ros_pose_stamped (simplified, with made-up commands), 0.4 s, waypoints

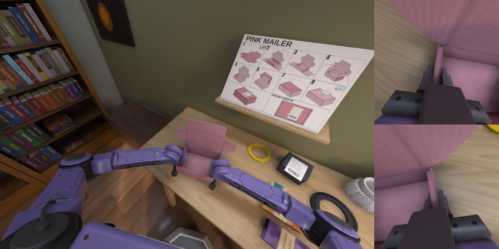R 494 -79 24, 51 -6 -86, -12 -99 0, 14. L 517 134 35, 53 -8 -85, -12 -99 2, 23. Base. Camera 126 17 707, 69 16 -71, 22 -98 0
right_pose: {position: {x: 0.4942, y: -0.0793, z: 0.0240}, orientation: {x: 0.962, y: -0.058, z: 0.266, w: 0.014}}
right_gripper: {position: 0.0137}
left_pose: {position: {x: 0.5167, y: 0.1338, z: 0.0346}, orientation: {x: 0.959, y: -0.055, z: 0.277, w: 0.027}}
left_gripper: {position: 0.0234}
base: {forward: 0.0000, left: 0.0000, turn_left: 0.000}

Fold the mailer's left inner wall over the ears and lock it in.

right_pose: {position: {x: 0.4964, y: -0.0798, z: 0.0162}, orientation: {x: 0.960, y: -0.059, z: 0.274, w: 0.016}}
right_gripper: {position: 0.0104}
left_pose: {position: {x: 0.5193, y: 0.1376, z: 0.0318}, orientation: {x: 0.960, y: -0.056, z: 0.273, w: 0.017}}
left_gripper: {position: 0.0093}
